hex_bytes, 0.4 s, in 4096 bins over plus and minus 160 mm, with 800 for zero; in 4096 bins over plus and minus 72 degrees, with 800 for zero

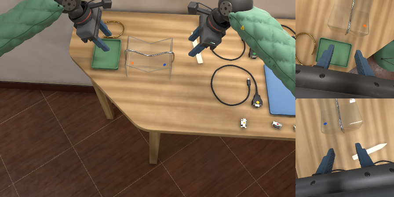R 141 742 521, -40 92 3, 7 0 100, 50. L -144 741 542, 40 92 -3, -6 0 -100, 50. Camera 873, -1 91 41, 100 1 0

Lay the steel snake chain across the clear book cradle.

84E8006DA7FB7F08008BF84F8016E17FF7F98028BA
